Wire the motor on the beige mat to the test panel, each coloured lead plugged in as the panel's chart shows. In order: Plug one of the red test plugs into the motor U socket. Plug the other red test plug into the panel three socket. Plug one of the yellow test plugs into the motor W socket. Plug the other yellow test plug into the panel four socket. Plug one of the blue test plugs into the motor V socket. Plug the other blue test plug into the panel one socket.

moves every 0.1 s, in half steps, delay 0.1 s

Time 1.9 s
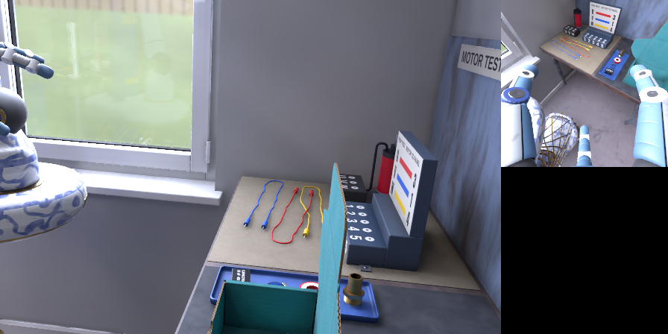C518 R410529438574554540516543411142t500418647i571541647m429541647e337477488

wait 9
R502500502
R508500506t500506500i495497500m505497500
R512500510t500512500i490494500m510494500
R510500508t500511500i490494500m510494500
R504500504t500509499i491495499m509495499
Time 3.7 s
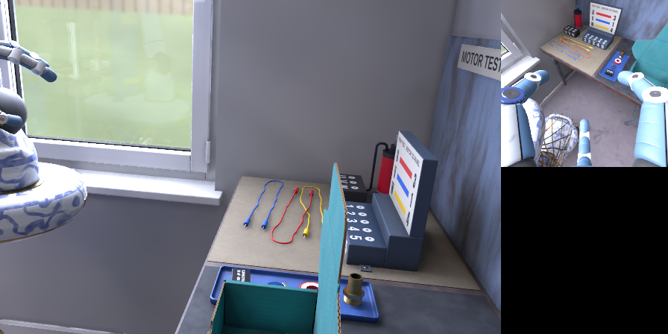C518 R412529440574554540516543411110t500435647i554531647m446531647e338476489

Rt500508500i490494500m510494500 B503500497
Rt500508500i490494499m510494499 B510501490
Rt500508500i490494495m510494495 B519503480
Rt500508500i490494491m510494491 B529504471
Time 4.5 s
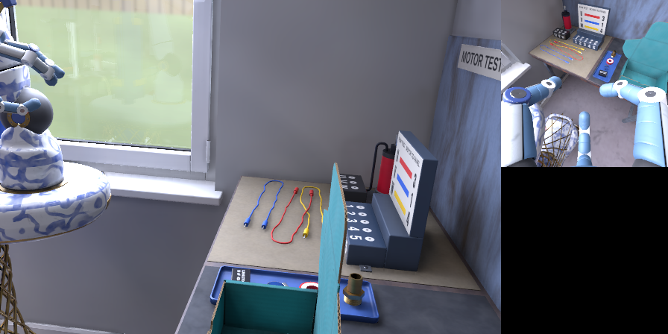C518 R419529439578554532507543410060t500453647i529517636m471517636e352476496

Rt500511490i495497499m505497499 B548505450
Rt500510494i495497500m505497500 B546505452
Rt500507497i496498500m504498500 B542505457
Rt500506499 B536504464
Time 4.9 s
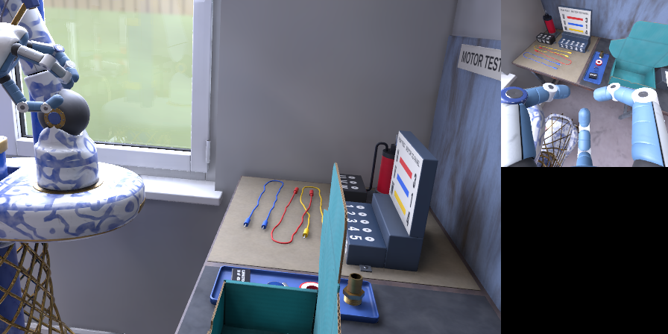C518 R429529436582554520494543410036t500469634i520512633m480512633e371476502

Rt500505500 B527503472
Rt500504500 B518503481
Rt500503499i498498498m502498498 B508502491
Rt500501500i500499500m500499500
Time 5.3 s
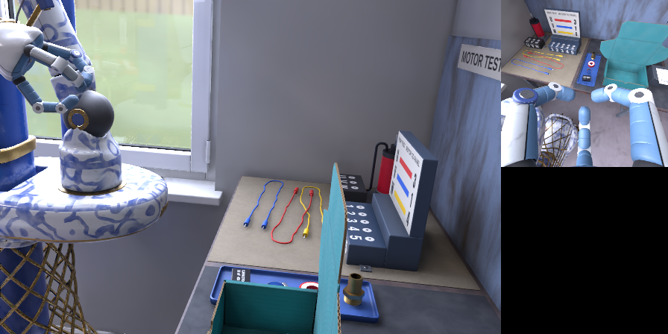C518 R435529432583554511484543411025t500477633i517510633m483510633e383476504

Rt500502499i498499499m502499499
Rt500506497i492496496m508496496
Rt500501500i500501500m500501500
Rt500501501
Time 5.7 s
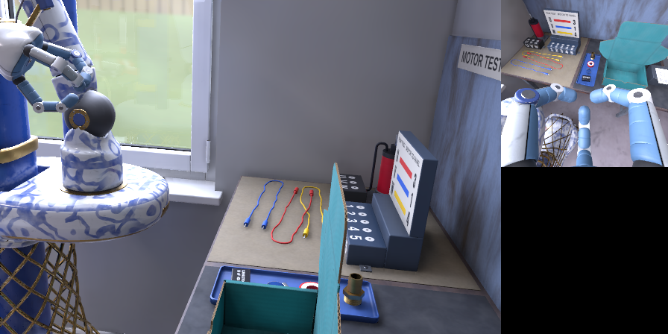C518 R435529432583554511484543411019t500480631i514508631m486508631e383476505

Rt500499502
hold
Ri501500501m499500501
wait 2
R506498500501500502500
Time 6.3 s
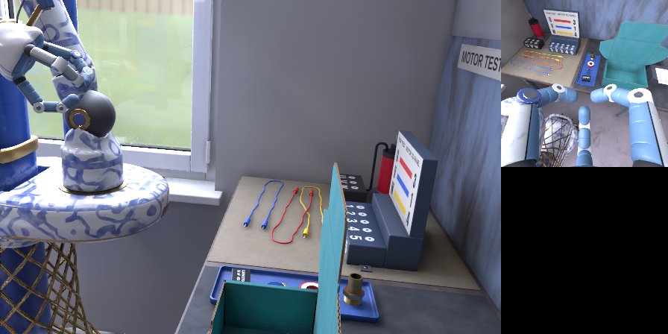C518 R435529432583554511484543411022t500481633i516509632m484509632e383476505

R521492499500498506500
R547484496499496511500e526492495
R578476499500494517500e540488493
R609472505500490523500e561486492
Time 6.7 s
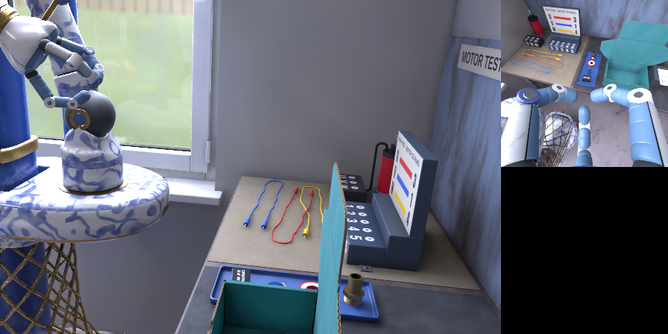C518 R442527432580559513483542411022t500481633i516509633m484509633e387475504

R642472519499488528500e579484490
R672474538500488530500
R697484564500486530500
R717498597500484530500
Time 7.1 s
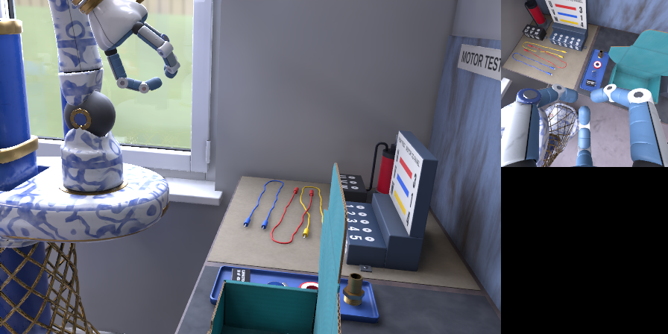C518 R474521438564575519483538409022t500481633i516509633m484509633e403472502

R726516634501484529500
R720534672505484526500e615516514
R703552705508482523500e610524517
R673564728513484521500e605530523
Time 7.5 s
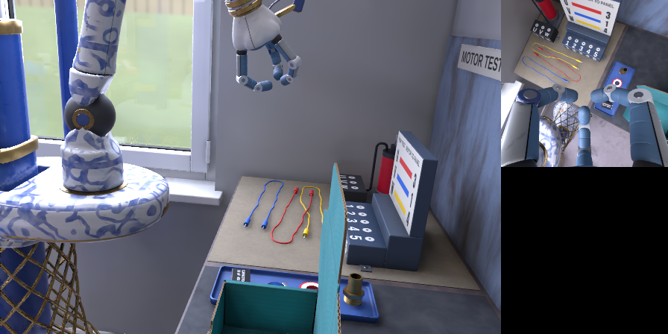C518 R516525464544586526486536408022t500481633i516509633m484509633e429473504

R637570745517486519500e597536530
R601570746521486518500e587540532
R567562733523488518500e575540529
R539552707523492518500e562536527
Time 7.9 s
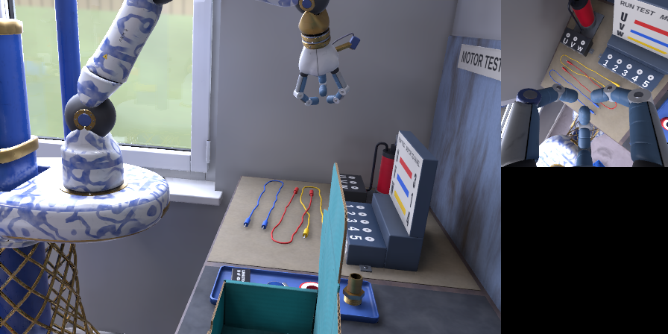C518 R548542521523588542490545411022t500481633i516509633m484509633e451481510

R518540678520494516500e550532523
R506528640517496513500e536526517
R500518597514498510500e524520513
R497508554510500505500
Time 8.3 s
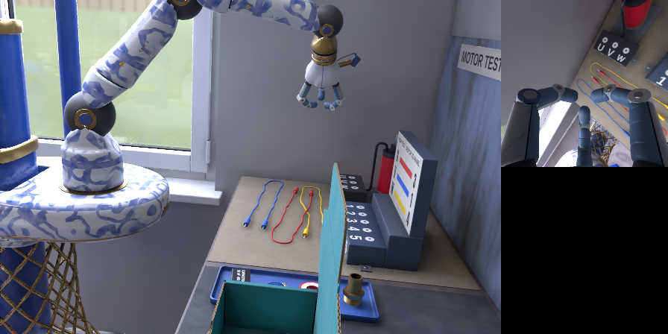C518 R551550557511584554487555417022t500481633i516509633m484509633e463489515

R498502520
hold
hold
hold
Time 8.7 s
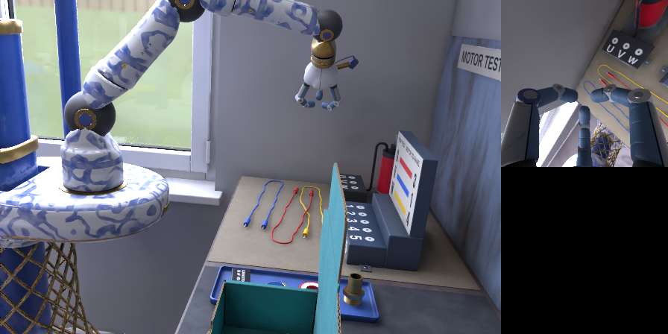C518 R551551561510582556486557419022t500481633i516509633m484509633e465490517

R500500500
R500506500e501508497
R500516500e501518497
R500528500e500532500
R500540500e501540502
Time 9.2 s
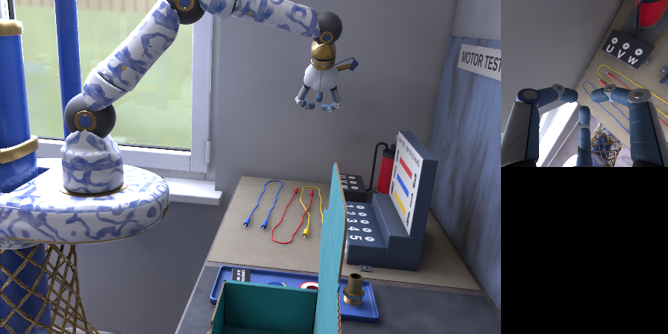C518 R551552561510582556486557419022t500481633i516509633m484509633e465492516

R500550500e502544499
R500552500e502544499
R500548500e500544500
R500544500e500544500
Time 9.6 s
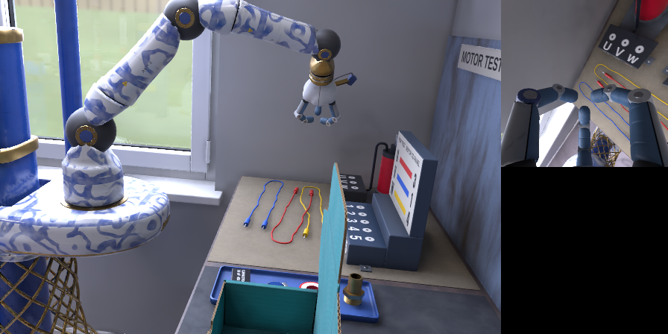C518 R551561561510582556486557419022t500481633i516509633m484509633e465501516

R500542500e500542500
R500540500e500540500
R500538500e500540500
R499538498e500540500
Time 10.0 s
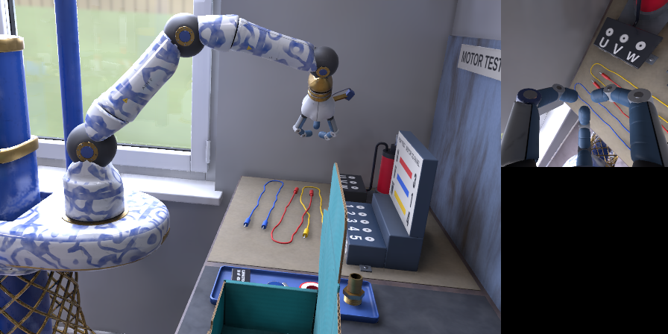C518 R551572561510582556486557419022t500481633i516509633m484509633e465510516

R499540498e500542500
R498542501e500542500
R500542500e500542500
R500540500e500542500
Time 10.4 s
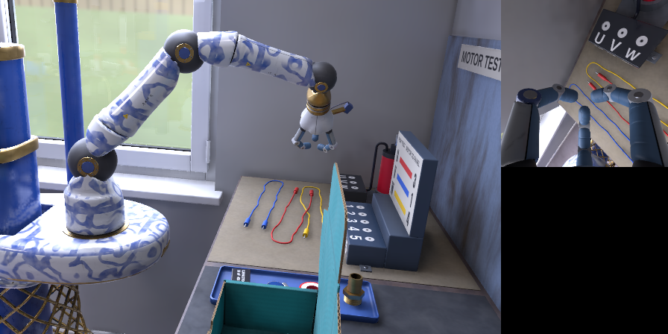C518 R551581561510582556486557419022t500481633i516509633m484509633e465519516

R500540500e500542500
R500538500e500542500
R500532500e500542500
R500522500e500534500
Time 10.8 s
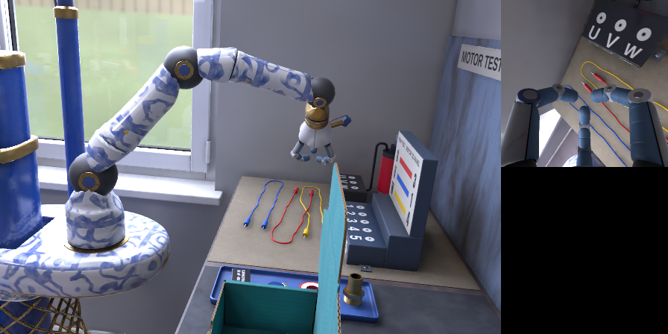C518 R551590561510582556486557419022t500481633i516509633m484509633e465528516

hold
hold
hold
hold
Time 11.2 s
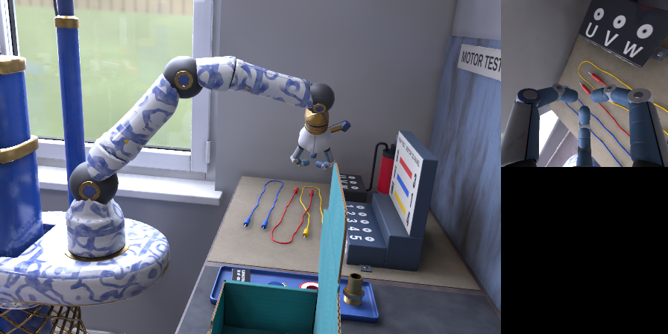C518 R551592561510582556486557419022t500481633i516509633m484509633e465532516

hold
R498514494
R495530487
R496544482
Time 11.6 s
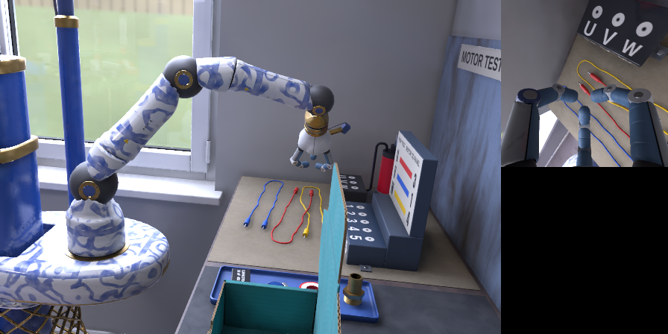C518 R551593561510582556486557419022t500481633i516509633m484509633e465532516

R497552484
R499558496
R501560510500498500500
R501552516
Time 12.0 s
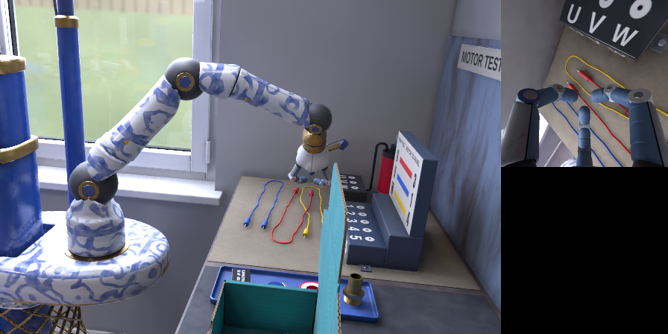C518 R550606559510582557486558419022t500481633i516509633m484509633e466533515

R501536515
R501518508
hold
hold
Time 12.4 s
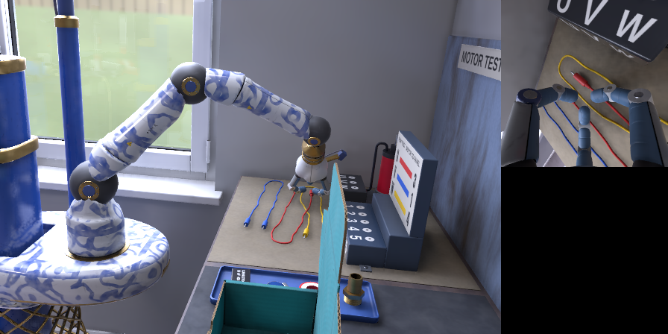C518 R551613561509582557487558419022t500481633i516509633m484509633e468535516

hold
R501500502
R504504505
R504506507
R504508507
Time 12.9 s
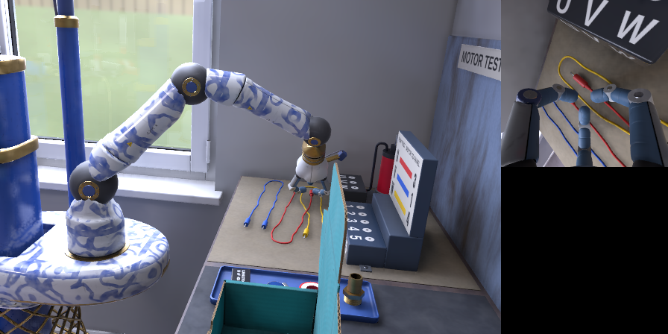C518 R551613562509582557487557419022t500481633i516509633m484509633e469536516

R505508509
R505508509
R504506507
R504506507
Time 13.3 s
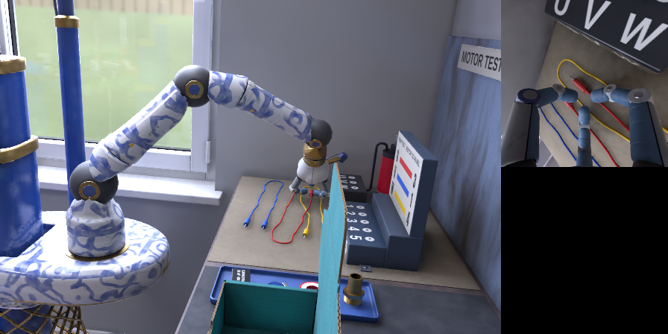C518 R552615563509582557487557419022t500481633i516509633m484509633e470537517

R504506507
R504508507500498500500
R504508507
R505506509
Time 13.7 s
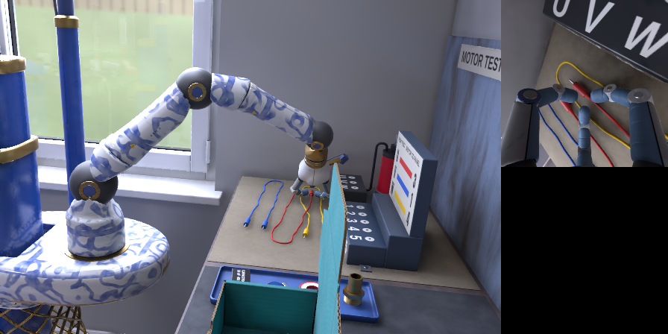C518 R553617565509582557487557419022t500481633i516509633m484509633e472539517

R505506509
R504506507
R502508506
R499508504
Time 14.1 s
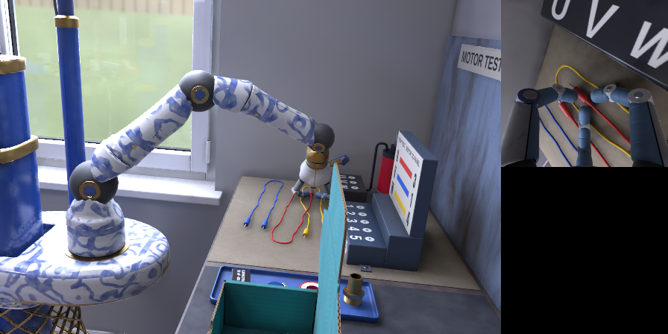C518 R554618567509582557487557419022t500481633i516509633m484510633e473540518

R500498500
hold
hold
hold
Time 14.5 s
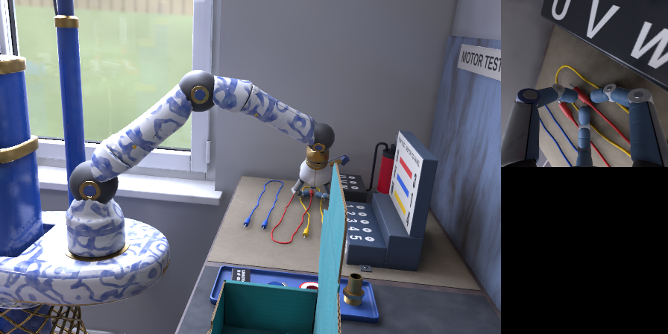C518 R554618567509582557487557419022t500481633i516509633m484509633e473540518

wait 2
R503502501t500503500i498499500m502499500
R503504501t500505500i496498500m504498500
Rt500505500i496498500
Rt500504500i496498500m505498499
R501502502t500504500i495498500m501500499
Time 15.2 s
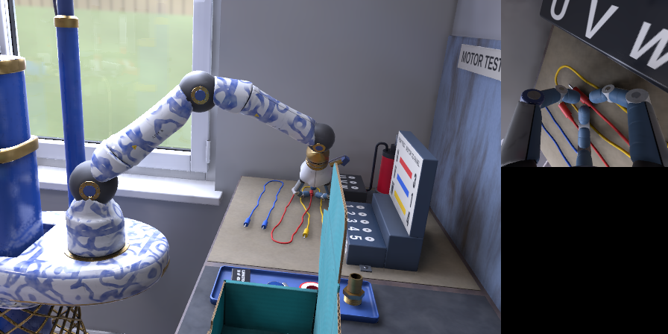C518 R554618566509582557487557419017t500485633i514508633m484509634e473540518

Rt500504500i495498500
Rt500504500i495497500
Rt500504500i495497499
Rt500504500i495497500
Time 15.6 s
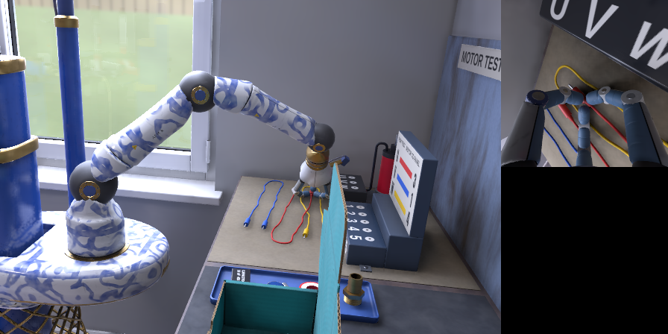C518 R554618567509582557487557419010t500490633i509506633m484509633e473540518

R501500502t500505500i495497500
R501494502t500501499i498499498m502499499
R501488502t500503497i495496495m506497497
R500478500t500504497i494495495m507496497
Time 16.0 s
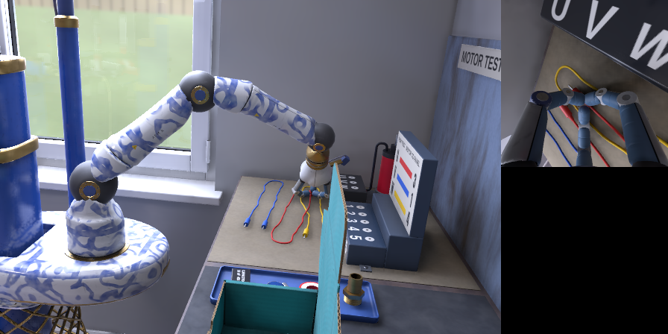C518 R554618567509582557487557419005t500493633i506504634m484509633e473540518

R500468500t500505497i494495495m506497497
R500458500t500505497i493495495m505498498
R500452500t500502501i499498500m501500503
R499466498m502499503
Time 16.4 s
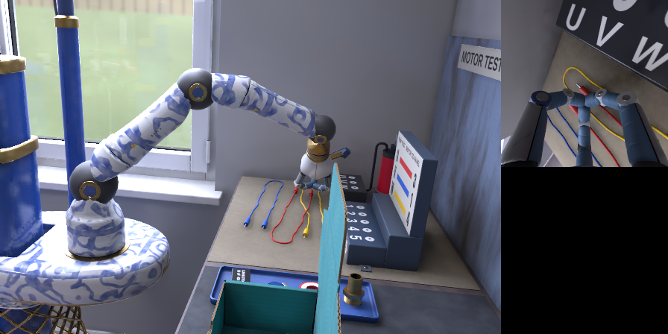C518 R554611567509582557487557419000t500494632i505504633m491505630e471539519

Rt500502500
Rm504498500
R500500500m505497499
Rt500498498i502499498m501500499
Rt500492499i506502498m496503499
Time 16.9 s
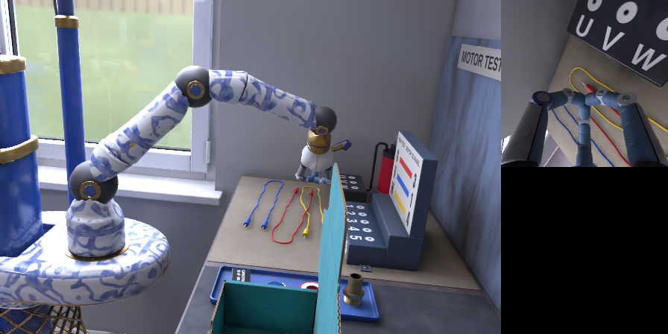C518 R554607567509582557487557419000t500494634i506505635m492504633e471538518

Rt500488499i510505498m491505499
hold
hold
hold
